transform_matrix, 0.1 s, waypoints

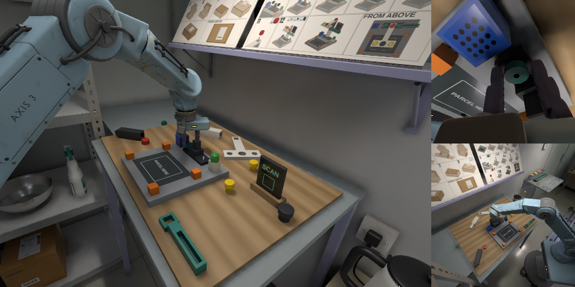R 656 -120 64, 0 0 -100, 44 -90 0, 31. Camera 43 -358 392, 87 19 -44, 24 -97 5
matrix: 0.897 0.441 -0.003 0.656 0.441 -0.897 -0.001 -0.120 -0.003 0.000 -1.000 0.064; gripper: 0.031

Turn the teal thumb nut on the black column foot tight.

matrix: 0.399 0.917 0.000 0.648 0.917 -0.399 0.003 -0.126 0.002 -0.001 -1.000 0.065
